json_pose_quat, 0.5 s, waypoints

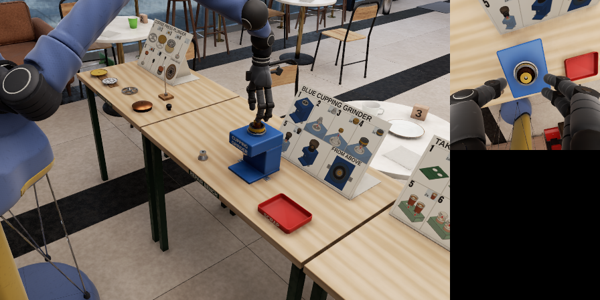R 523 -795 1038, 0 0 -100, -78 -63 0, 70, tips 0 -47 177, 15 46 178, -15 45 178. Base. Camera -725 -1130 1683, 79 29 -53, 36 -93 2
{"arm": {"position": [0.523, -0.795, 1.038], "rotation": [0.000, 0.903, -0.430, 0.001], "gripper": 0.070, "thumb": [0.000, -0.047, 0.177], "index": [0.015, 0.046, 0.178], "middle": [-0.015, 0.045, 0.178]}, "base": [0.000, 0.000, 0.000]}

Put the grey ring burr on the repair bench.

{"arm": {"position": [0.522, -0.797, 0.981], "middle": [-0.015, 0.046, 0.178]}}
